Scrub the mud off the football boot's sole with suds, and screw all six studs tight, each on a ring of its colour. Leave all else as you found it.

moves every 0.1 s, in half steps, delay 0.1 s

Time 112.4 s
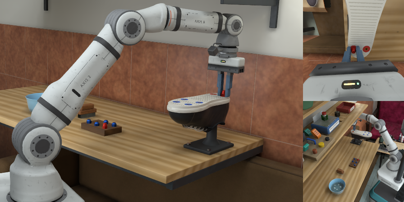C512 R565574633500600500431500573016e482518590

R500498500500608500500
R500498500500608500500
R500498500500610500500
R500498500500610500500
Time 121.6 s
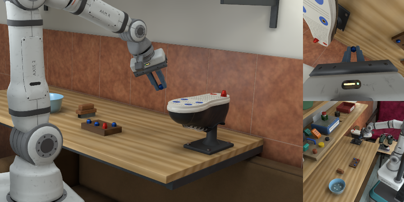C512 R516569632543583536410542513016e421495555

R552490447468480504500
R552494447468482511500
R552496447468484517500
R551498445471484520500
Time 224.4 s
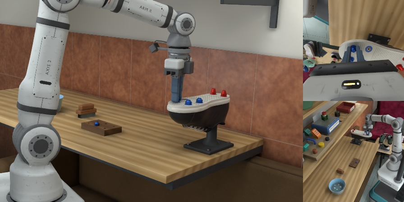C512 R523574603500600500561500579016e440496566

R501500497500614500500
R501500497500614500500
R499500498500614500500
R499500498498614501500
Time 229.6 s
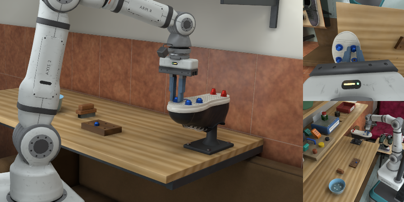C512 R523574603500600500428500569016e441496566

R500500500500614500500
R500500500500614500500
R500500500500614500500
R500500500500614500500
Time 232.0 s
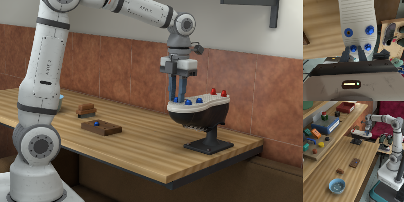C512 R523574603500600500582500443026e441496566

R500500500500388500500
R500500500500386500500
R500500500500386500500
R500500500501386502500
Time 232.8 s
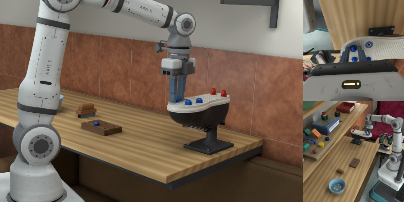C512 R523574603500600500551500586026e440496566

R500500500500384500500
R500500500500386500500
R500500500500386500500
R500500500500386500500
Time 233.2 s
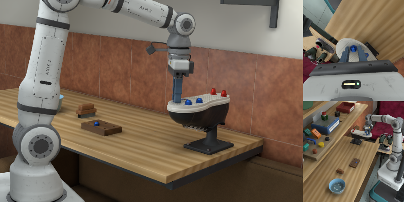C512 R524574603500600500470500595026e440496566

R500500500500386500500
R500498500500386500500
R500498500500386500500
R500500500500384500500
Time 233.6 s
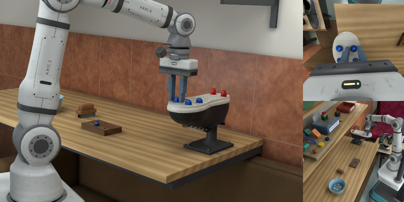C512 R524574603500600500409500542026e440496566

R500500500500384500500
R500500500500386500500
R500500500500386500500
R500500500500386500500
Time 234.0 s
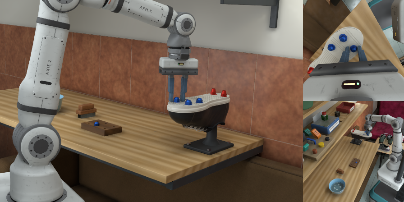C512 R524574603500600500408500460026e441496566

R500500500500386500500
R500500500500392500474
R499500498500422500500
hold
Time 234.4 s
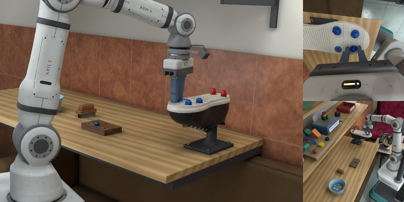C512 R524574603500600500458500409017e441496566

R500498500500528500500
R500498500500578500500
R500498500500604500500
R500498500500610500500
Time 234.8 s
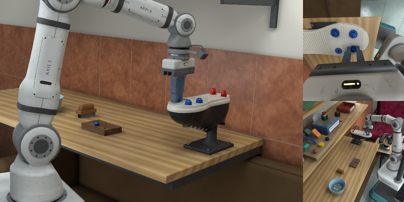C512 R524574603500600500424500435016e441496566

R500498500500610500500
R500498500500608500500
R500500500500608500500
R500500500500608500500
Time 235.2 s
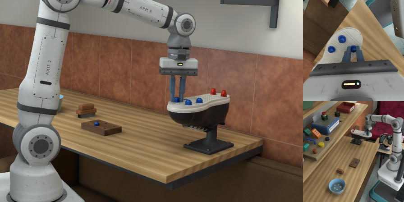C512 R523574603500600500400500509016e440496566

R500498500500608500500
R500498500500610500500
R500498500500610500500
R500498500500608500500
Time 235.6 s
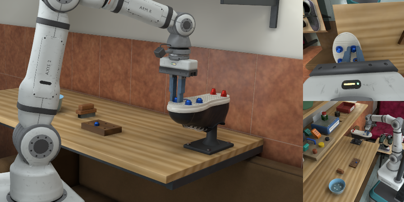C512 R523574603500600500436500577016e440496566

R500498500500608500500
R502498499500610500500
R502498499500610500500
R502498499500608500500
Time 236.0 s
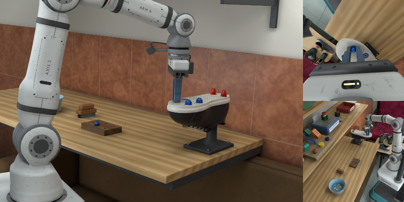C512 R523574603500600500510500599016e440496566

R502498499500608500500
R502500499500606500500
R502498499500592500500
R501498497500574500500
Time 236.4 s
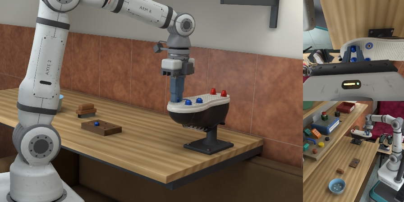C512 R523574603500600500575500566016e441496566

R501498497500564500500
R501498497500556500500
R501498497500534500500
hold
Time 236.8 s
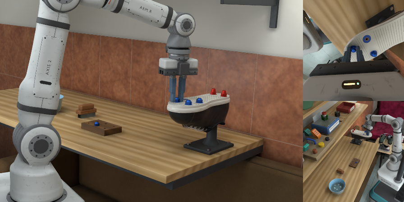C512 R523574603500600500594500534016e441496566

hold
R499498498500522500500
R499498498500544500500
R499498498500554500500
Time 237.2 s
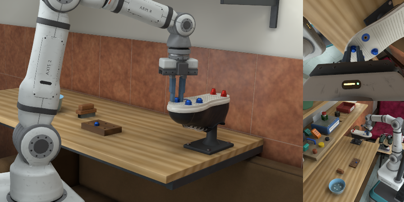C512 R523574603500600500598500518016e441496566

R499498498500556500500
R499498498500556500500
R499498498500556500500
R499498498500556500500
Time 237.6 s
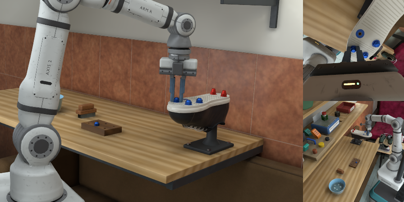C512 R523574603500600500597500478016e441496566

R499498498500554500500
R499498498500542500500
R500500500500492500500
hold
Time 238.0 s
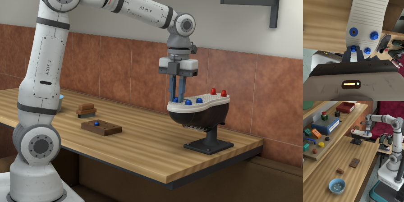C512 R523574603500600500591500458016e440496566

hold
hold
hold
R500500500500500500513
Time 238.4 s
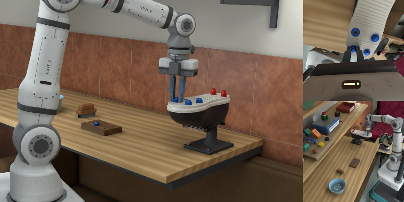C512 R523574603500600500593500463016e441496566

hold
hold
hold
R498496501500498500500
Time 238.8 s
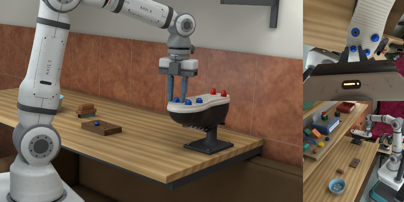C512 R523574603500600500593500463029e441496566

R497480503503488495500
R493466511505480490500
R480470523509476482500
R470488535511476475500
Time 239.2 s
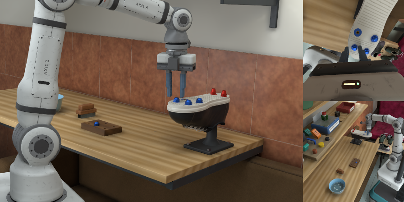C512 R522569606507600504596494474029e435495564

R465496541514478472500
R463498542516478472500
R465502541518478471500
R463504542518480471500
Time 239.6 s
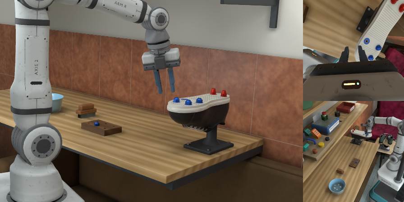C512 R514569615526595517596475488029e422495556

R463506542518480471500
R463510542516478473500
R465512541513474477500
R465516539510472478500
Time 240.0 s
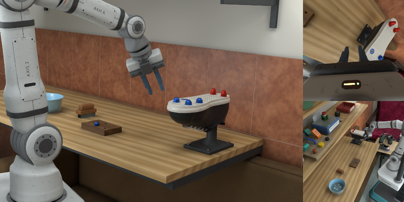C512 R507571624540586532590457500029e413496549

R462518538504468480500
R459518537497466484500
R460520539494464487500
R459522537492464490500
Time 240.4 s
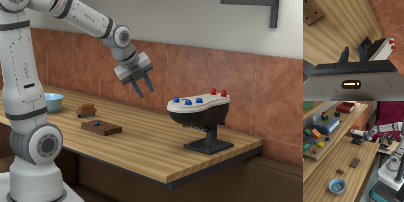C512 R499575632542581541582446522029e412497545

R459520535491464491500
R459520537491466491500
R459520537491466491500
R459522537492464490500
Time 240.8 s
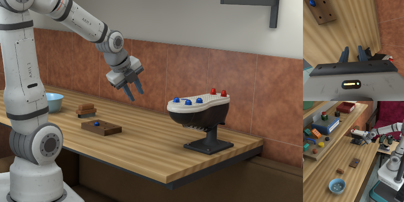C512 R490579640537581546569443545029e415496545

R459522535492464488500
R459522535492464488500
R458520537492466488500
R459520537492466490500
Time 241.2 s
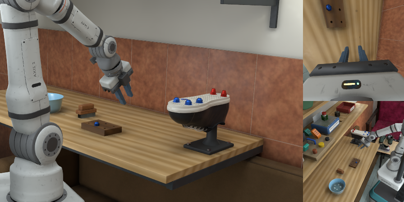C512 R482584647532581549549441564029e419496548

R459520535491464491500
R458522533487464492500
R456524533482468497500
R456524533476472504500
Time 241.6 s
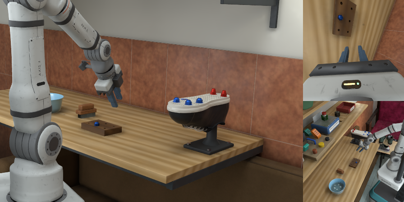C512 R473589655524584548528447580029e423495553

R457524529471476508500
R456524527469478508500
R456524527467480509500
R458526527467480509500
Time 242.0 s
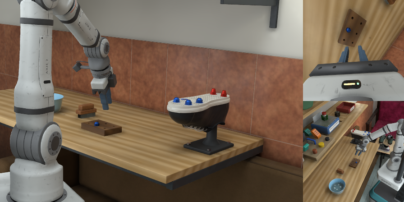C512 R464594661512594531516468593029e428495566

R463534523469478508500
R470540516469478508500
R478546509467478509500
R484548503469478508500
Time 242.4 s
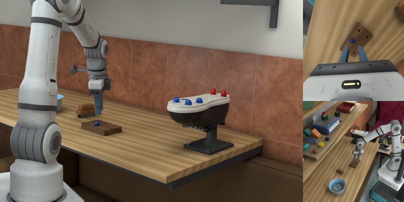C512 R457602665503600509502491600029e433498582

R494536500480476504500
R497522499492476503500
R499510498498482501500
R500504500500490500500
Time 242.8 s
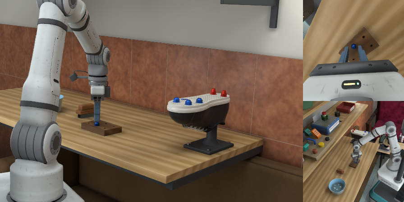C512 R457608665500600499486501599029e434500589

hold
R500500500
hold
hold
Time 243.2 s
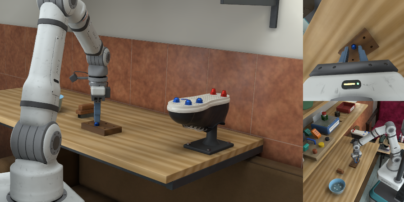C512 R457608665500600500485500599029e434500589

R500512500
R500522500
R500522500
R500514500
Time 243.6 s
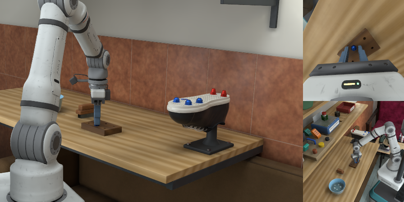C512 R457611665500600500485500599029e435501591

hold
R500502500
R500500500502500499471
hold
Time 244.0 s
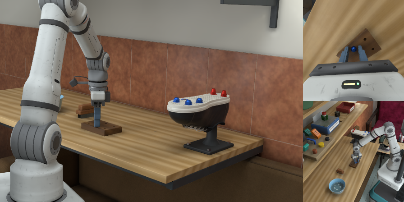C512 R457612665500600500485500599029e435501592

R500500500500500500500
hold
hold
hold
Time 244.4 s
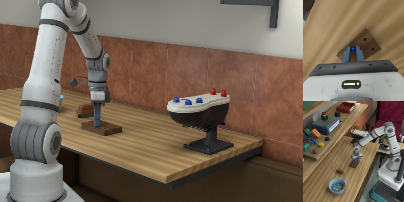C512 R457612665500600500485500599016e435501592

hold
hold
R501478502506490498500
R501456502511480496500
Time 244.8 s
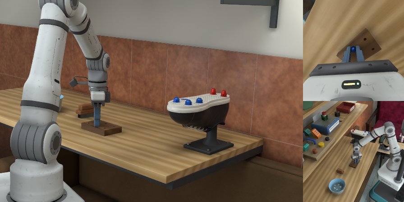C512 R457611665500600501482499598016e435500590

R503444501521478493500
R506446504528480491500
R515448499530482488500
R523450494529482486500
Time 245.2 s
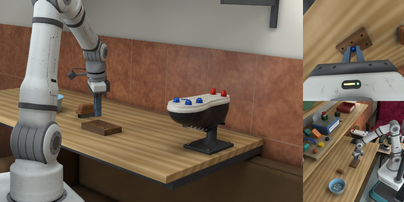C512 R458600665506598520467483593016e431496576

R534458489530482482500
R540466482529484480500
R544472479526484477500
R546474479523482475500
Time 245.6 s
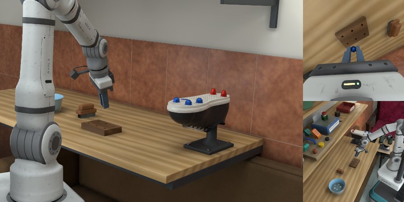C512 R466592662516590540452471583016e427495562

R546474479518480473500
R547476476511480471500
R546478474503478470500
R546478472495474472500
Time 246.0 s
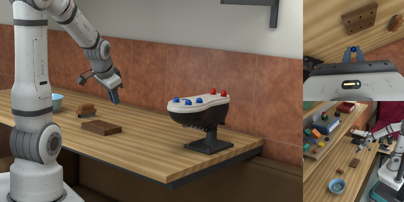C512 R476587657526582551434476571016e423495554

R545476470489474474500
R545478470487474475500
R545478470485474475500
R546478472485476475500
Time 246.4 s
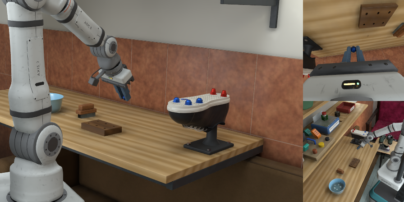C512 R485582651531581550419495558016e421495551

R543478471484476476500
R543478471484474476500
R545478470482474477500
R545480470482476477500
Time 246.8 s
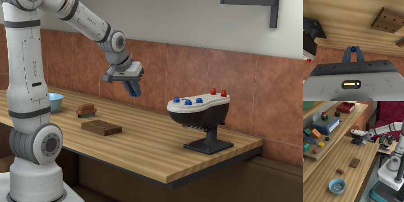C512 R494577644536581546410516541016e419496550

R545480470482476477500
R545478470482474477500
R543478471480474479500
R543478471479474480500
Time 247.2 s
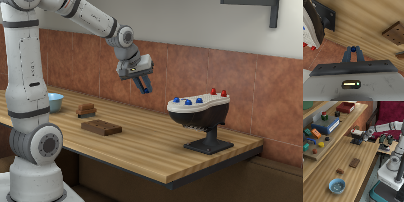C512 R503573638541581542409535520016e418496550

R542478469477474482500
R542482469475476487500
R542484467472478497500
R542488467470480504500
